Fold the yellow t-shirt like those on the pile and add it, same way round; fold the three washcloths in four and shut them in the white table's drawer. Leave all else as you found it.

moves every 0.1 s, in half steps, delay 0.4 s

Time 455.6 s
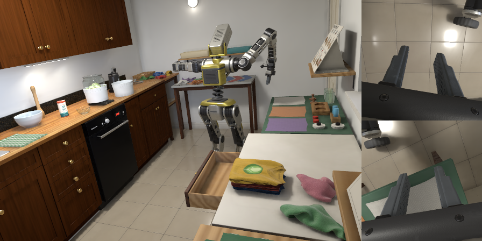C518 R674640860482598511555501584036e667531811 L549640943517598488445499417036e473581922

B511499441
B511499436
B512499432
R499500499 B512499428
L502500501 B513499424
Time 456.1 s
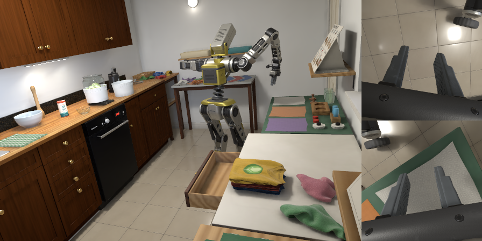C518 R680640846484598514566501575036e666531797 L568640946515598485433499425036e493581938

B514499421
R501500498 B514499419
B514499418
B514499417
B515499417
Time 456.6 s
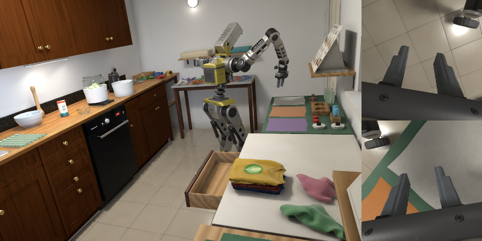C518 R687640816488598518585501553036e660531774 L608640944511598481415499447036e530581956

B515499417
B514499419
B514499420
B513499423
B513499426
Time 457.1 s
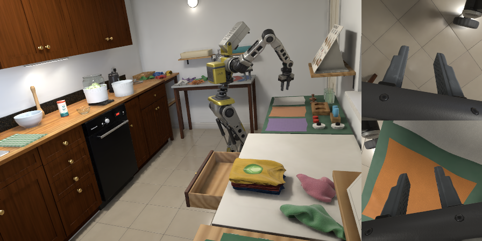C518 R684640783494598521597501524036e646531751 L649640928504598479403499476036e578581964

B512499430
B512499434
B511500439
B510500444
R500500502 B508500450
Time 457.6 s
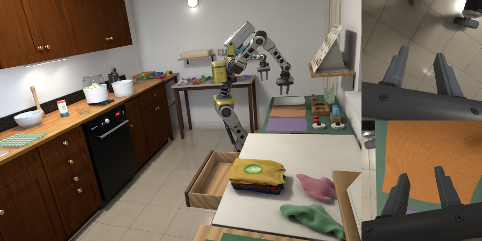C518 R672640753501598521600501494036e626531734 L681640903498598479400499506036e625581957

B507499456
L498500501 B506499463
B506500470
B504500477
L501500502 B503500484
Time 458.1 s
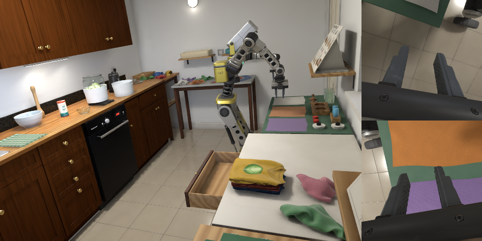C518 R657640734505598521596501472036e608531726 L700640877493598480404499528036e657581944

R503500501 L499498503 B501500492
R503500501
hold
L500500500
hold
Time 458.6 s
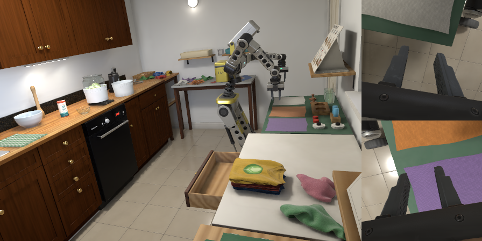C518 R649640727507598520593501462036e599531723 L706640865491598481407499538036e671581935

hold
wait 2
R504496499503502497500
R506490498505504491500e483498494
R507486497506504487500e476496494
R511482496506506483500e468498491
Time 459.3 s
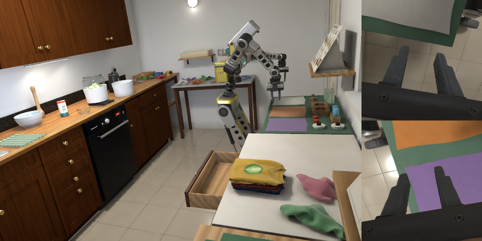C518 R648640726508598520592501462036e599531723 L706640864491598481408499539036e671581935

R514478492508508477500e459502489
R518474491509510475500e452504487
R522468489510510470500e446508485
R523462487510512466500e439510483
R524460484511514463500e435516483
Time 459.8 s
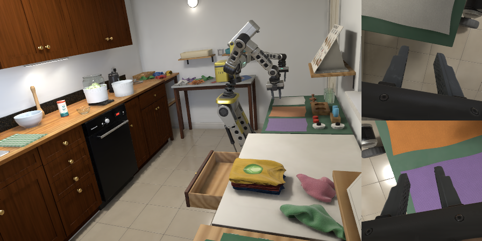C518 R650637725517596523591494458036e594530722 L706640864491598481408499539036e671581935

R525458481510516459500e431524483
R526456479509518458500e428532482
R525454477509520458500e428540482
R523458476510522459500e432550480
R521462478510522461500e436560480
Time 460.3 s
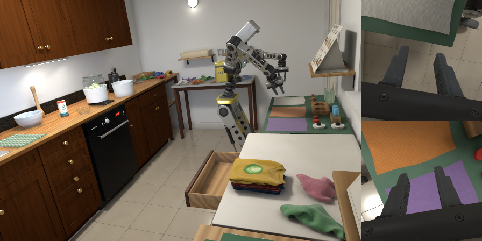C518 R656628722547584528580472447036e578533718 L706640864491598481408499539036e671581935

R521468483509522464500e442568480
R520476490511520468500e451576481
R522484500511518474500e462582481
R523496510511516480500e475586482
R525508518513512488500
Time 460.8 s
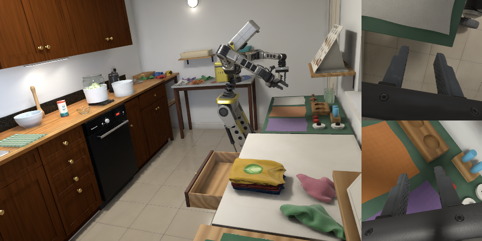C518 R662616716580556521553451431036e560545713 L706640864491598480408499539036e671581935

R526520526512508497500
R528530532510504503500e515578483
R526540539510500509500e526574485
R525548542509498516500e533566485
R523556542504496520500e540556488
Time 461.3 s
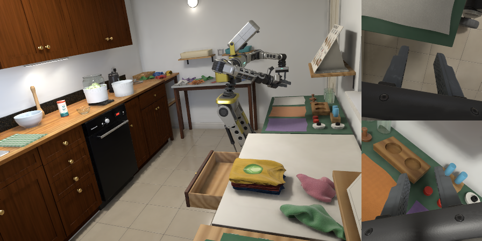C518 R668614717593536512530450419036e551566708 L706640864491598481408499539036e671581935

R521558546501492523500e549542489
R518556551497488525500e554528489
R515554552493486526500e559522491
R510550552490484528500e562512492
R505546550488482529500e562506494
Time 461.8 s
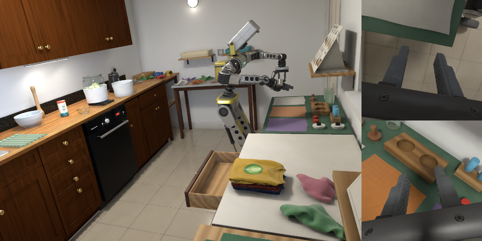C518 R675623726589543515533459415036e558585704 L706640864491598481408499539036e671581935

R499542546483480528500e563496496
R494538539481480527500e564484498
R492532529478482526500e560478500
R489528520476482525500e555478502
R485524510475482523500e552474505
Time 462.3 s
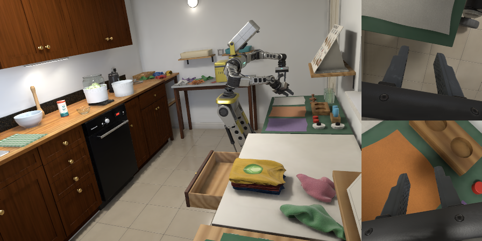C518 R679639741572566523555466424036e574590702 L706640864491598481408499539036e671581935

R485518500475484523500e545468504
R484512493476486520500e544468508
R485510489475488519500e535470507 Le502498499
R485506484477488518500e532470509
R485504480478490515500e525470507
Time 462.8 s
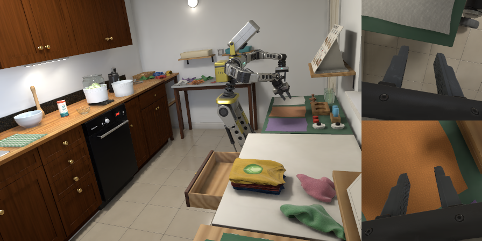C518 R677648748549585517576468443036e590585702 L706640864491598481408499539036e671581935

R487500479479492513500e523470508
R489498483483494511500e517476506
R491498484487496510500e513482506
R495498487490498506500e514486507
R496498491493500505500
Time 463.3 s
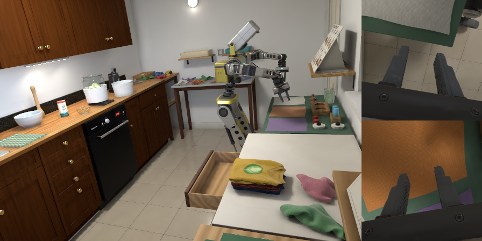C518 R673651745532595502587471459036e599576704 L706640864491598481408499539036e671581935

R496498495497500503500
hold
hold
L496502480
L491504461
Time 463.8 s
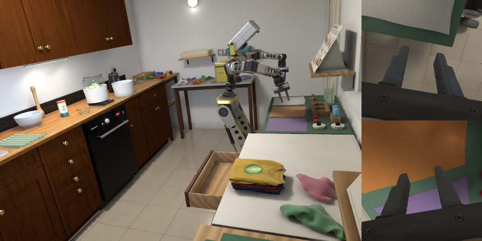C518 R671650741525597492590474465036e603572705 L706640864491598481408499539036e671581935

R502502499501500502500 L489506452502500499500
L490506452
R500502500501500502500 L490506448501500497500
R500502500501500502500 L488508444
R500502500501500504500 L489508442502500499500
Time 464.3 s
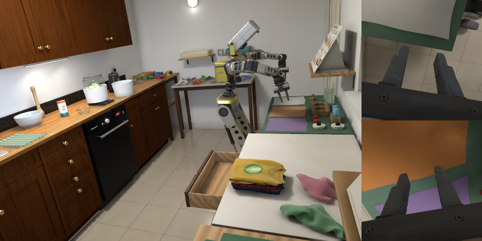C518 R670650740524597491590474466036e603571705 L705641860491598481408499539036e673581933

R500502500 L489508440
R500504500503502501500 L486510434502500499500
R500504500503502503500 L485510431501502497500
R502504499 L483512425501502497500e537500431
R502504499501500504500 L484512422501500497500
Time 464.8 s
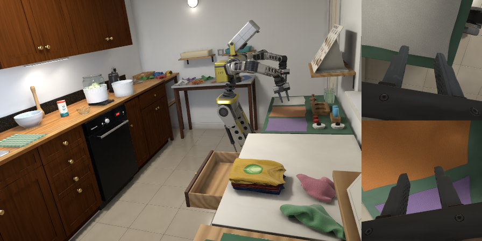C518 R670650740522597492591477466036e604572705 L702643846492598482408500539036e682583923

R500506500503500503500 L485512420503500497500
R500508500503502503500 L484514418
R502508499502502506500 L483516416502500499500
R502508499502500506500 L483518416501500497500
R500510500503500503500 L482518417503500497500e511508409
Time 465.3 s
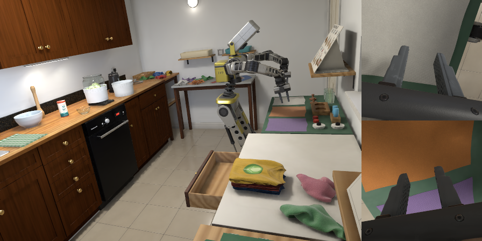C518 R670651741520598494591479464036e604572706 L698645828493599484408500539036e691584906

R500512500503502503500 L481518419503500497500e505504412
R501514497502502506500 L484518422503500497500e499504418
R502514499502500506500 L486520428
R500514500504500505500 L486522434503500497500
R500514500504502505500 L487522441503502497500
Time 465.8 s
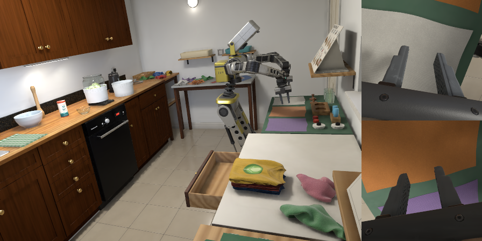C518 R671654740515599497592485463036e606573706 L693650804496599487408501539036e697587882

R502514499504502505500 L489520446503502497500
R502514499 L491520456503500497500
R500516500501502504500 L492522464503500497500
R500516500502502506500 L494522470
R502514499504500505500 L495520478501500497500
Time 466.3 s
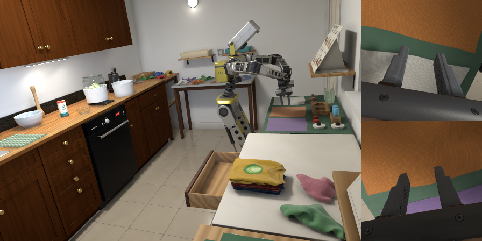C518 R671658740511599500592490461036e608575707 L688656784498600491408502540036e694589861

R502514499503500503500 L497518486
R501514502501500504500 L498518490502500499500
R501516502 L500518494
R503516501 L500518494501500502500
R501516504 L498518494
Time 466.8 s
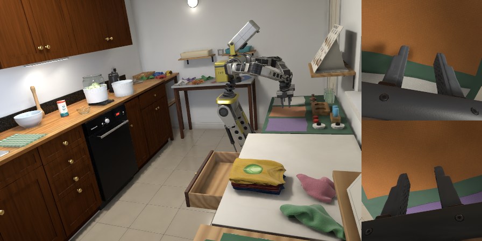C518 R671662740506600502592495460036e610577707 L686662775500600493409503540036e690593850

R501516504501500502500 L499516496501500502500
R503516503e510504504 L499516498
R503514503e511502506 L499514496501500502500
R501514504e510500504 L499512496
R501514504501500502500e506504504 L499512498
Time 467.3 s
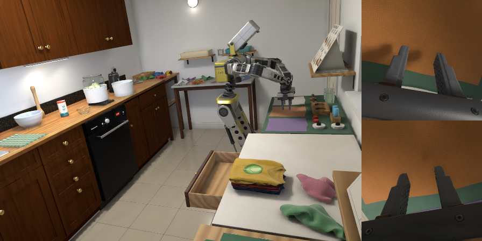C518 R672666741505600503592497460036e612579708 L686667773500600494409502540036e688596846

R503512503 L502512499
R501510502 L502510499
R501510502 L499508498501500502500
R501510502 L499510498e496500495
R503510501 L500510500e498498494
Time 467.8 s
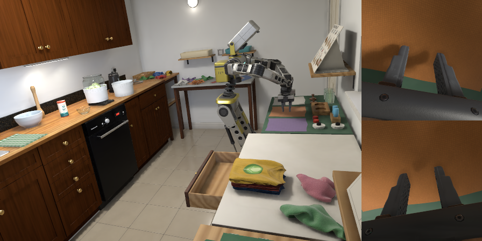C518 R672670741503600504592499460036e615581710 L686670772499600495409501540036e687598845

hold
R501502502501500502500
hold
hold
hold
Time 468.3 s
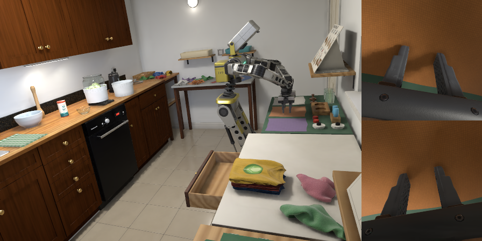C518 R673673742503600504592499460036e616582710 L686673772498600495409500540036e686599844

R500504500 L500502500
R500506500 L500506500
R500506500 L500508500
R500506500 L499508498
R500508500 L499508498
R500508500 L500506500
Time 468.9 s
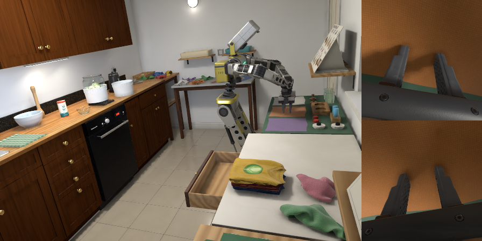C518 R673673742502600504592500460036e616583711 L686673772498600495409500540036e686599844

L500508500
hold
hold
R500508500502500499495 L500508500500500500494
L500506500
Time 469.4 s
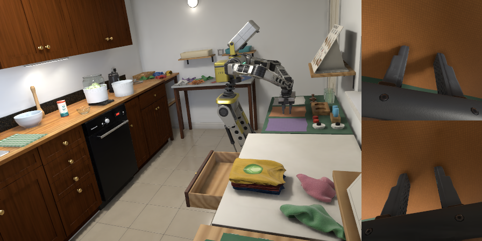C518 R673675742502600504592500460036e617583711 L686675772498600495409500540036e686600844

R500508500500500500497
hold
R499506498500500500496 L500506500500500500494
hold
R500506500502502499497 L500506500500500500497
hold
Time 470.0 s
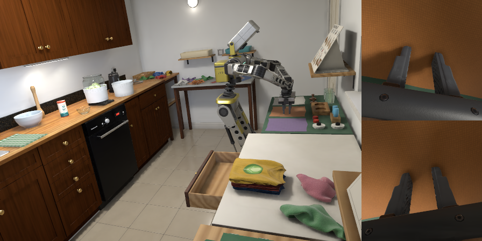C518 R673675742502600504592500460029e617583711 L686675772498600495409500540030e686600844

R500508500500500500496 L502506499500500500496
hold
hold
R501506497
R501506497500500500494 L502506499498500501494
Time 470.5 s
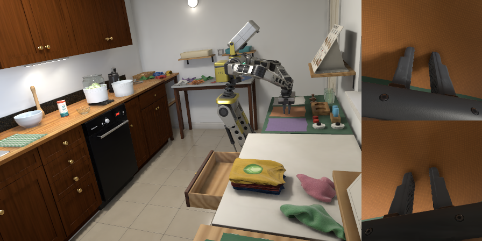C518 R673675742502600504591500460019e617583711 L685675772498600496409500541018e686600844

L502508499
R500508500
hold
hold
R499508498502500499500
hold
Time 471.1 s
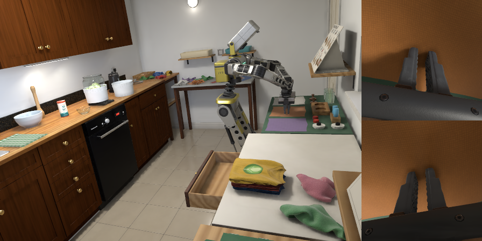C518 R673675742502600504592500460013e617583711 L685675772498600495409500541012e686600844

hold
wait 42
R499510498500500500493 L502508499500500500494
R499510498500500500493 L502508499500500500494
R501508497500500500495 L502508499500500500494
hold
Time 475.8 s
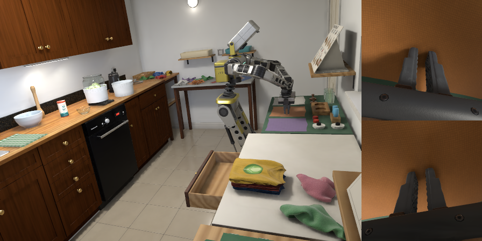C518 R673675742502600504592500460013e616583711 L685675772498600495409500541012e686600844

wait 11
L501508502
hold
hold
hold
hold
hold
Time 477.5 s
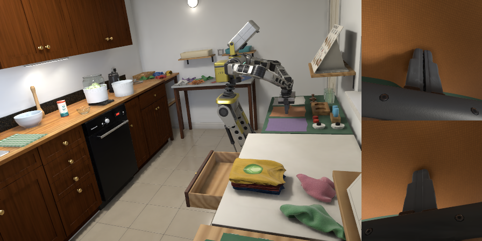C518 R673675742502600504592500460000e616583711 L686675772498600495409501541001e686600844

hold
hold
hold
hold
hold
hold
hold
L501510502
hold
L501508502
hold
hold
hold
hold
hold
hold
hold
hold
hold
hold
L501510502
hold
L501508502
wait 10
L501510502
hold
hold
R501502497 L501502502503500501500
R501494497 L503496503
R501490497 L503490501
R500486500500500500540 L500486500500500500540
R498488501500500500540 L500488500500500500540
R500492500500500500540 L500492500500500500540
R500496500500500500529 L500496500500500500525
hold
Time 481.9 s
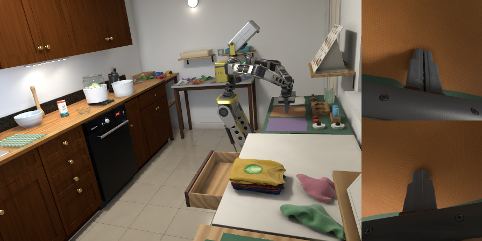C518 R673673742502600504592500460000e616583710 L686673772498600496409500541000e686599844

R499506498 L500504500
R499510498 L500510500
R500514500 L500514500
R500516500 L500516500
hold
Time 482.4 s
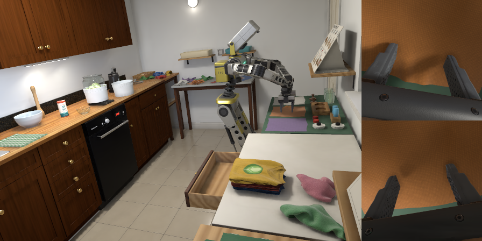C518 R673671742502600504592500460066e615582710 L686672772498600496409500541065e686598844

hold
hold
R501502502
R501504502 L500504500
R500506500 L500506500
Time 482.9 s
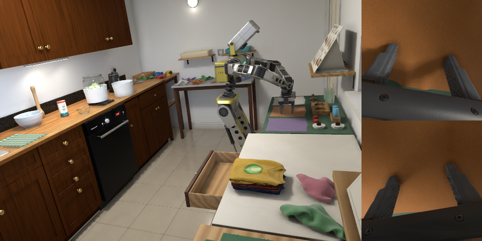C518 R673674742502600504592500460066e616584710 L686674772498600496409500541065e686600844

R500508500 L500508500
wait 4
R502508499502500499495 L502508499501500502495
R504508499 L504506499
R506508498500502500490 L504506499500500500494
R507508497 L507506497
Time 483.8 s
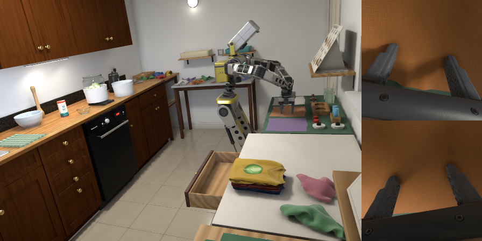C518 R673675742502600504592500460066e616584711 L686675772498600496409500541065e685600844

R507508497500500500493 L507506497501500502494
R509508494 L509506496
R509508494502500499494 L509506496500500500494
R510506494 L509508496
R509506494500500500495 L509508496500500500495
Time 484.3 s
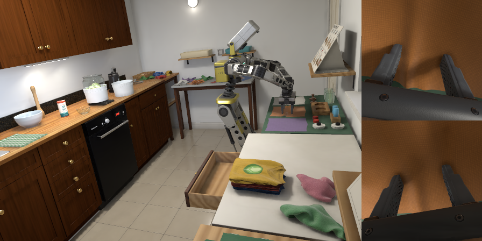C518 R673675742502600504591500459055e617584711 L686675772498600496409500541054e685600843

R509508496 L512508497
R509508496500498500494 L510508498498500501494
R511508496 L510508498
R509508494500500500495 L510508498500500500495
R509508494 L511508496
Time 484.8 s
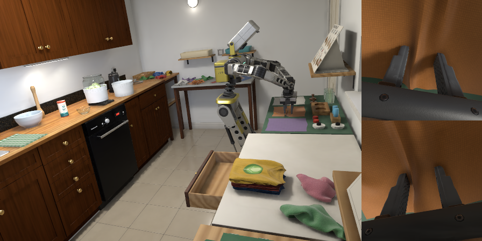C518 R675675741502600505591500459036e618584711 L688675771498600496409500540036e684600842

R509508494500500500494 L511508496500500500494
R510506494 L512508497
R510506494499500498494 L510508498500500500495
R509508494 L512508497
R509508494500500500493 L512508497500500500493
